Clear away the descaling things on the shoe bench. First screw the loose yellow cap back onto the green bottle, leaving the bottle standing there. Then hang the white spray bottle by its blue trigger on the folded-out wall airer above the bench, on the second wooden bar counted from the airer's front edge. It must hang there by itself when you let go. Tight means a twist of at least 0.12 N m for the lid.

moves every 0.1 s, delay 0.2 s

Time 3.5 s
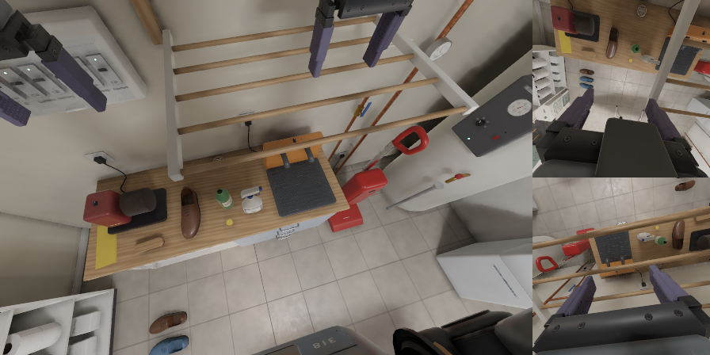C566 R533552327500600500404500474094e572493262 L426550298500600500597500526094e428493223 E485565

hold
B496503495
B486512483
B475523470
B468530461
B467531459
B472526465
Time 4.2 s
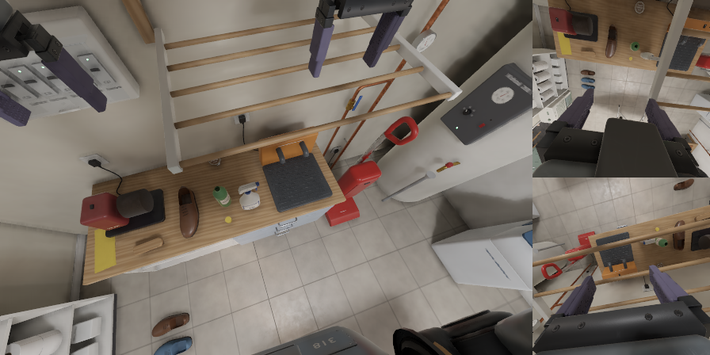C566 R533552327500600500404500474094e572493265 L426550298500600500597500526094e429493224 E485565

B482516478
hold
hold
hold
hold
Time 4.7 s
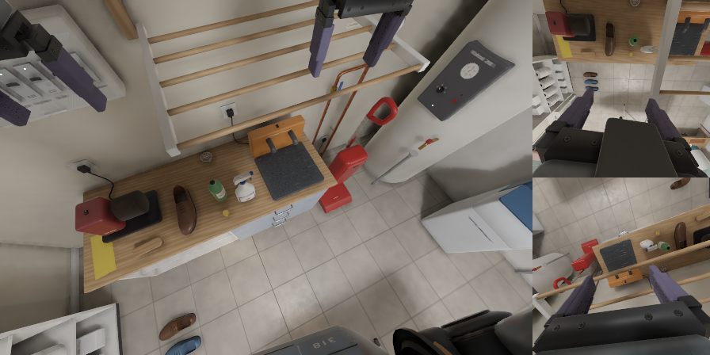C566 R533552327500600500404500474094e572493262 L426550298500600500597500526094e428493223 E485565

hold
R502504496500496500500e506498495 L498502499
R504509490500491499500e514496490 L496506498
R507516481501484498500e525497489 L494511496e489500492
R510523475501478497500e535501492 L492515495e485501490
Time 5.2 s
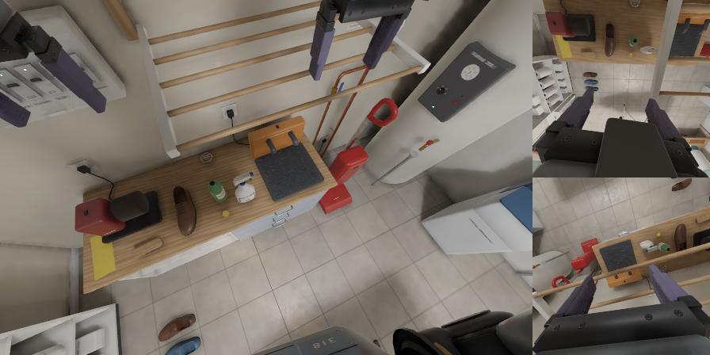C566 R534554325501600500405501467094e575492260 L425552298500600500597500526094e426493222 E485565

R512530469501471497500e541506494 L490519494
R512535467501465497500e542509495 L488522494
R510538468501463498500e542516505 L488526493
R508537471501462498500e538520509 L489527494
R506537475501462499500e533523512 L492527495e474514499
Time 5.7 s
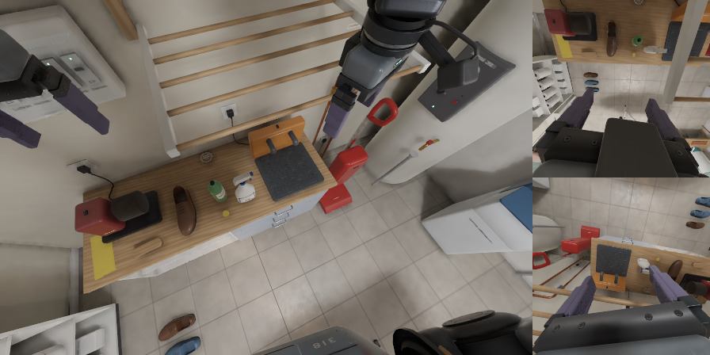C566 R539569310505600504433506426094e592494257 L420561295500600500596500526094e417495219 E485565

R502538479501462500500e528524514 L493528496e476514500
R498537484502462501500e524527518 L494528497
R495537489503462502500e519527518 L495528497
R492537494504463503500e516528520 L496529498
R488536498505463504500e512526519 L497529499e483515505
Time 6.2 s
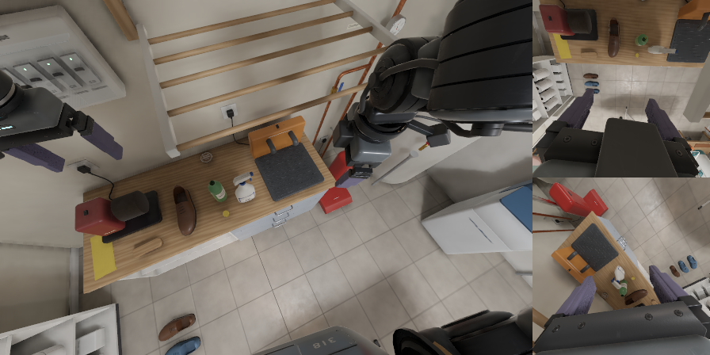C566 R540590299500599510500510401094e609507264 L416577293500600500597500526094e404501217 E485565

R484536503505463505500e508527519 L498529499
R482536508506464505500e506531522 L499528499
R481531511506469505500 L499524500e487515506
R483526511506475505500 L499520500e486517507
R487518509505482504500 L500515500e491512505
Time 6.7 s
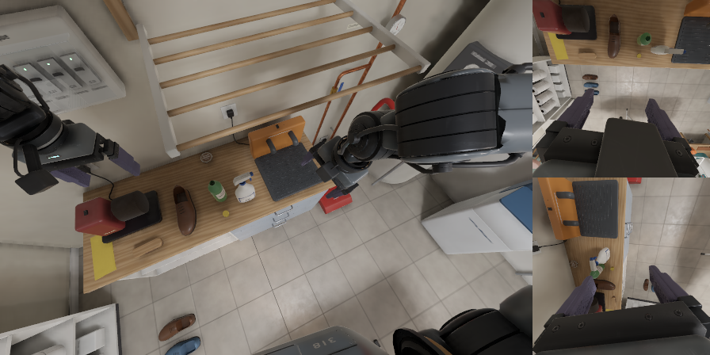C566 R532610300483598515563522425094e615523276 L415593292500600500597500526094e396509220 E485565

R492511507503489503500 L500509500e496506502
R496505504501495502500 L500504500
L500501500
R500500500500500500500
hold
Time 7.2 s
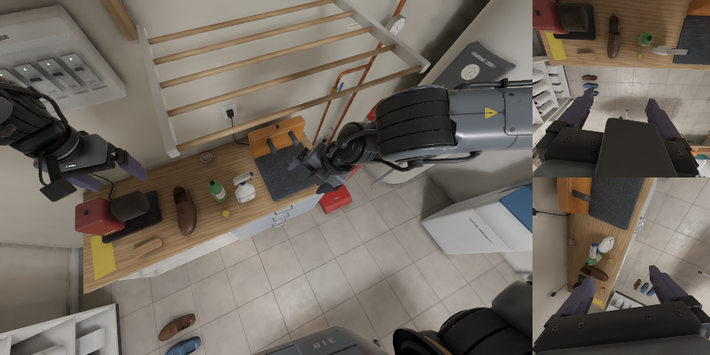C566 R527617304474595515577530444094e615529280 L415598292500600500597500526094e392514222 E485565

L500500500
R500502500 L500502500
R500506500e500506501 L500506500e500506500
R500510500e500511500 L500510500e500511500
R500514500e500515499 L500514500e500515500
R500517500e500518500 L500517500e500518500
R500521500e500521501 L500521500e500520500
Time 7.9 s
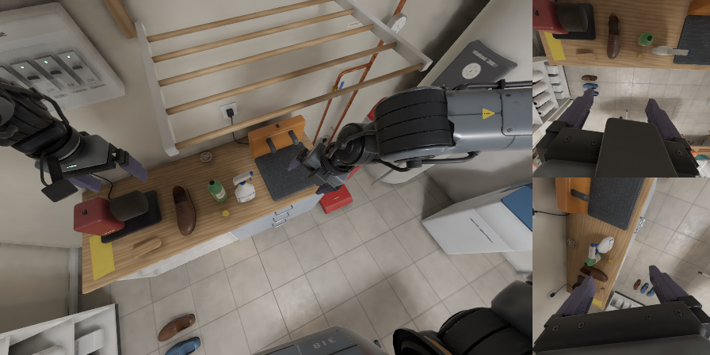C566 R527617304474596515577529444094e615530280 L415599292500600500597500526094e392514222 E485565

R500524500e500522501 L500524500e499522501
R500524500e499522501 L500525500e499522501
R500523500e500521501 L500523500e499521500
R500521500e500520500 L500520500e500520500
R500520500e500520500 L500520500e500520500
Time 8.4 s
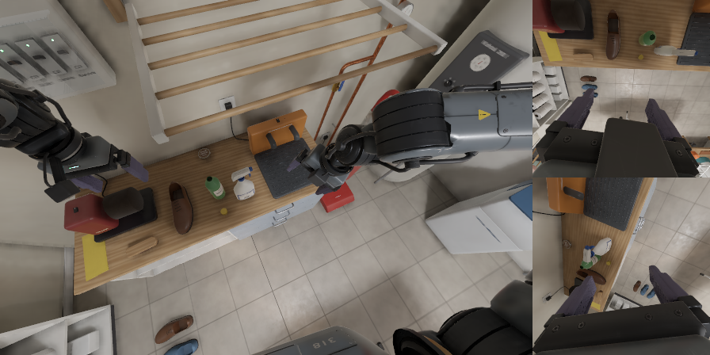C566 R527618304474595515577530444094e615530281 L415600292500600500597500526094e391515222 E485565

R500520500e500521500 L500520500e500520500
R500519500e500520500 L500519500e500520500
R500520500e500520500 L500520500e500520500
R500519500e500520500 L500520500e500520500
R500519500e500520500 L500519499e500520499
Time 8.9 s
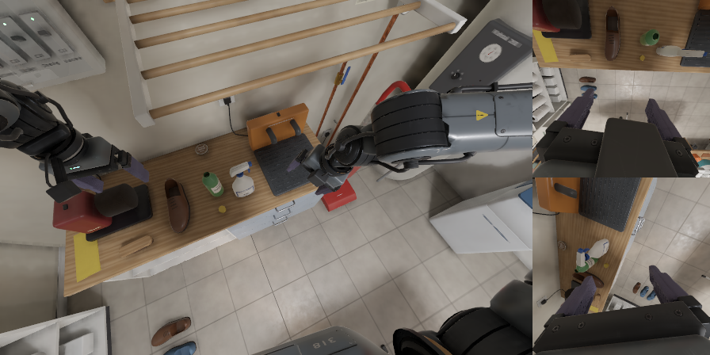C566 R527619304474595515577530444094e615530281 L415600292500600500597500526094e391515222 E485565

R500520500e500520500 L500520500e500520500
R500520500e500520500 L500520500e500520500
R500519500e500519500 L500519500e500520500
R500519500e500519499 L500518500e500519500
R500521500e500520500 L500520500e500520500
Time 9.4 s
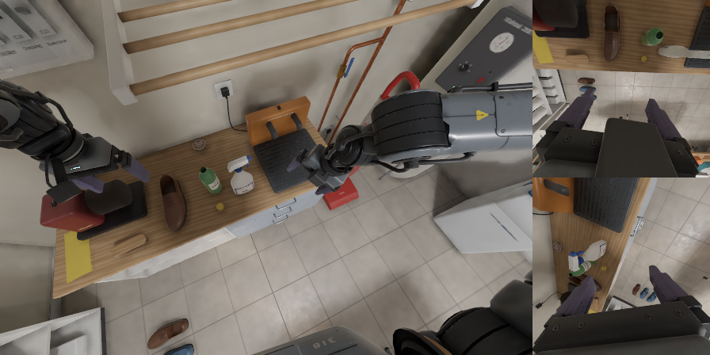C566 R527619304474595515577530444094e615530281 L415600292500600500597500526094e391515222 E485565

R500520500e500520500 L500520500e500520500
R500520500e500520500 L500521500e500520500
R500519500e500520500 L500520500e500520500
R500520500e500520500 L500520500e500520500
R500520500e500520500 L500520500e500520500
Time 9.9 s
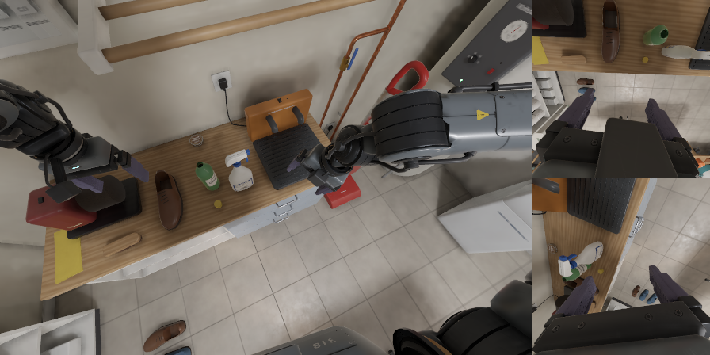C566 R527619304474595515577530444094e615530281 L415600292500600500597500526094e391515222 E485565

R500520500e500520500 L500519500e500520500
R500519500e500520500 L500519500e500520500
R500519500e500520500 L500519500e500520500
R500519500e500520500 L500519500e500519500
R500520500e500519500 L500520500e500519500
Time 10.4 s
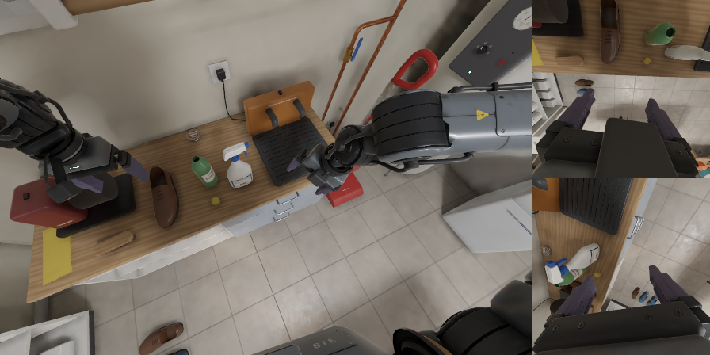C566 R527619304474595515577530444094e615530281 L415600292500600500597500526094e391515222 E485565

R500519500e500519500 L500519500e500519500
R500519500e500519500 L500519500e500519500
R500517500e500518499 L500517500e501518499
R500514500e501517497 L500514500e502517499
R500510500e501513498 L500510500e502513499
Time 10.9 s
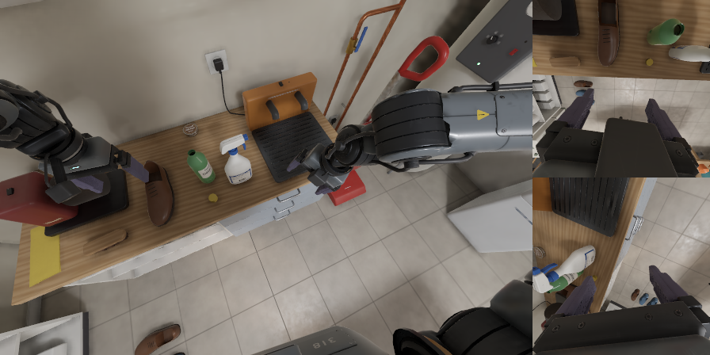C566 R527619304474595515577530444094e615530281 L415600292500600500597500526094e391515222 E485565

R500505500e500507499 L500505500e501507500
hold
R500501500
L500501500
hold
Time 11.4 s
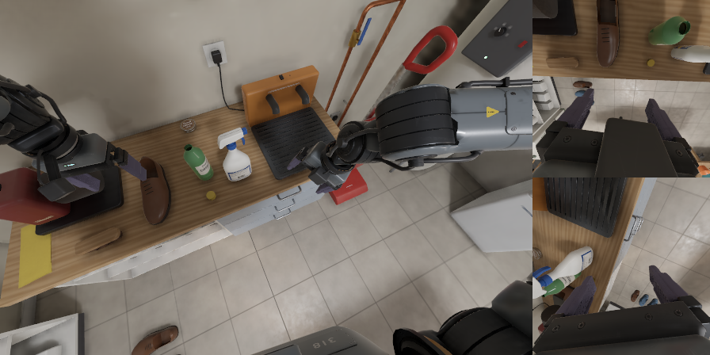C566 R527616304474595515577530444094e615529280 L415598292500600500597500526094e392514222 E485565

hold
E504494
E520473
E543442
E566412
E577397
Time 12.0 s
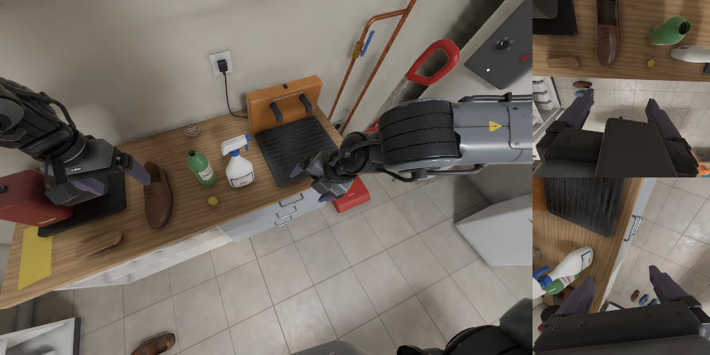C562 R530618301475595516575530441094e617530274 L418599295500600500598500522094e391515226 E488561

E573402
E554428
hold
hold
hold
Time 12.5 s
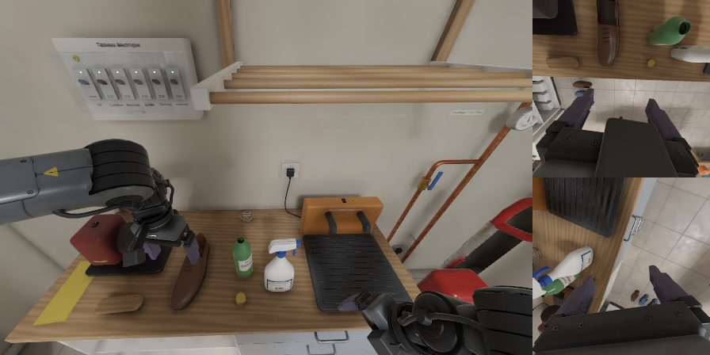C535 R552627281482595524549530418094e624540225 L445609314500600500599500486094e396525259 E508534

hold
hold
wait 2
R498506496500495500500 L502502500499499500468
R494513492500490499500 L504504499499497499500
R489523485500482499500e503514509 L508506499498495498500
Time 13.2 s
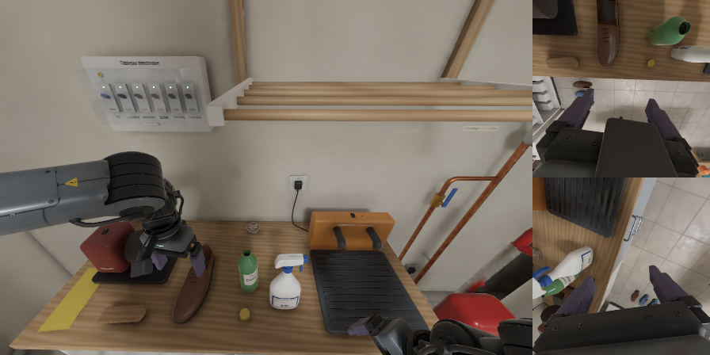C533 R554629279483595524548530417094e624541222 L447610316500600500599500484094e397526261 E510532

R483532478501473500500e506524511 L511509499497494497500
R478538471502466501500 L513512500497493497500
R473540466503462502500 L514515500497493497500
R469537464505461504500e503534515 L515516501497496498500
R468532467507463505500 L513516501498498499500e503515514
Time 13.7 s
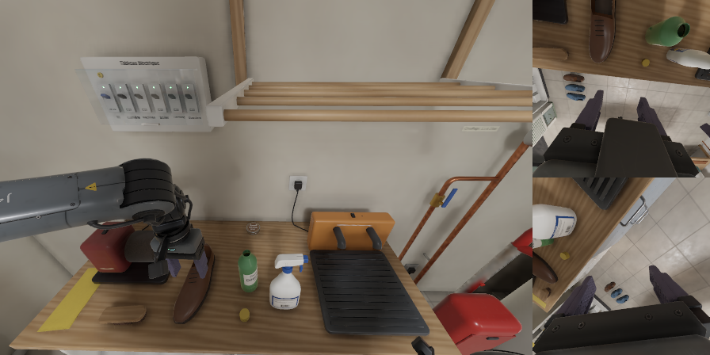C533 R545645268473595515581531449094e626550227 L452615315504600495600495495062e398529265 E510532

R477520478506475505500 L509511501e500514510
R487510489504487503500 L504506500e500506504
R491505495503492503500e503519500 L503504500
R491504496503492503500e509533496 L503504501
R491505495503493502500e509547495 L503504500
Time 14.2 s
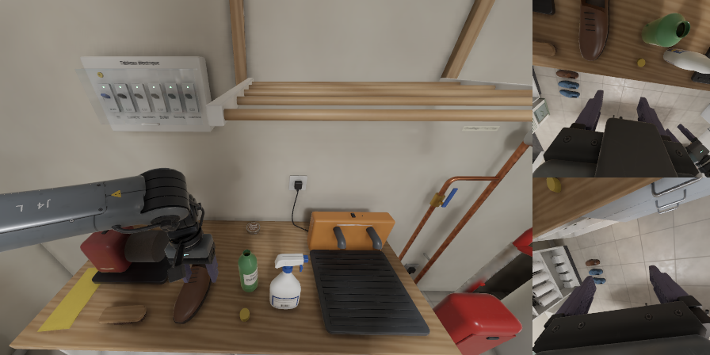C533 R533657255461592509592539496094e626562234 L458621316506600493600494498062e400534270 E510532

R492505495503493502500e507553493 L502503500e501501502
R493505495503493502500e503545492 L502504500
R493505495503494502500e500533494 L503504501
R493505495503494502500e499522496 L503503501
R491504495503493502500e498519498 L502503500500501500500
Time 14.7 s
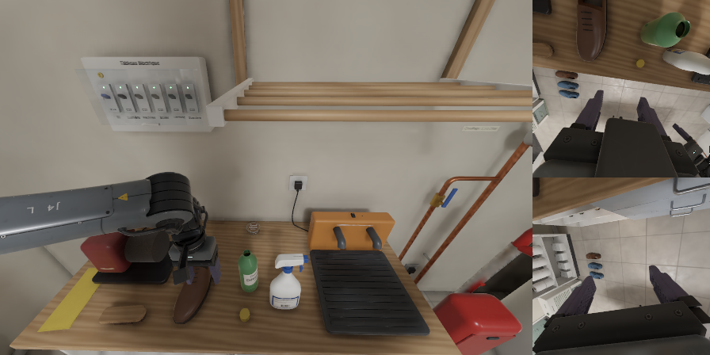C533 R528660253456590508590543511094e629585231 L459623316506600493600494498062e401535271 E510532

R489503496503493502500e496536495 L502504500
R490503497504493503500e493549488 L502504500
R491503497504494503500e492546486 L502504501
R491502497504495502500e492537489 L503504501500501500500
R491502497505495502500e491529491 L503503501
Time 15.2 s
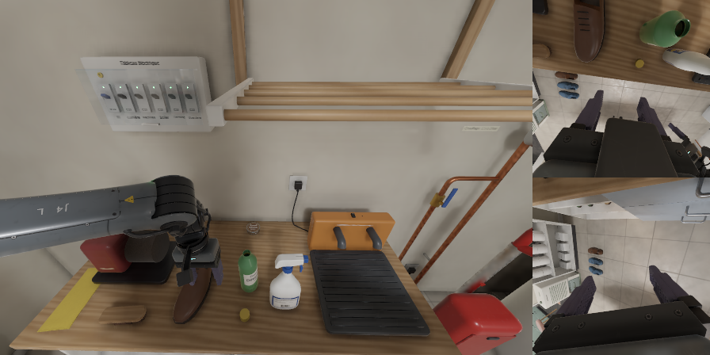C533 R523661250451587507585545525094e628603227 L460625316506600493600494497062e402536272 E510532

R490503497505494503500e493521491 L502503500
R490503497504494503500e495515494 L502504500500501500500
R491502497504494502500e496511496 L503504501
R491502497504494502500e496511495 L503504501e500506504
R483501497508491504500e491521490 L504506500500501500500e500509506
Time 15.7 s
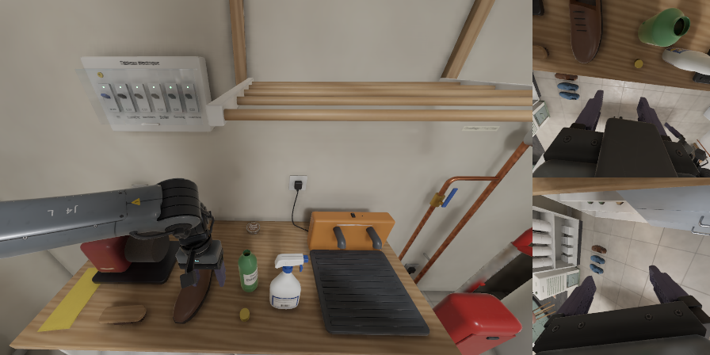C533 R518663249447584509580547538094e624618222 L462627316506600493600494495062e403537274 E510532

R470499497515487508500e481540480 L506511500500503500500e503511507
R461495498521485510500e474549472 L508514501501504501500
R457488503524487511500e465551466 L510516501501504501500
R456481510527490511500e462547463 L511516501501504501500
R460474521528496510500e465537467 L511517501501505501500
